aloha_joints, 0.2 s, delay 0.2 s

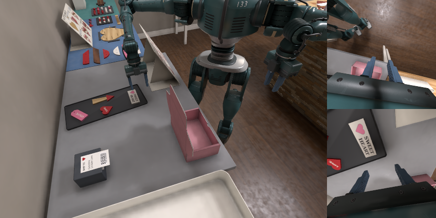R joints 84 85 -108 119 80 -55 -8, 367 -349 126, 18 18 -97, -68 73 1, 73. L joints 102 69 -92 130 99 -93 17, 338 255 287, 0 -2 -100, 70 71 -1, 34. Torso joints 491. Base. Camera 1021 150 756, -62 -34 -71, -43 90 -5
[1.778, 1.209, -1.612, 2.275, 1.730, -1.623, 0.292, 0.31, 1.464, 1.490, -1.880, 2.084, 1.396, -0.963, -0.131, 0.67, 0.491, 0.000, 0.000, 0.000]

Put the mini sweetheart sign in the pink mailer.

[1.777, 1.210, -1.612, 2.274, 1.729, -1.623, 0.290, 0.31, 1.371, 1.562, -1.914, 1.928, 1.485, -0.821, -0.420, 0.67, 0.491, 0.000, 0.000, 0.000]
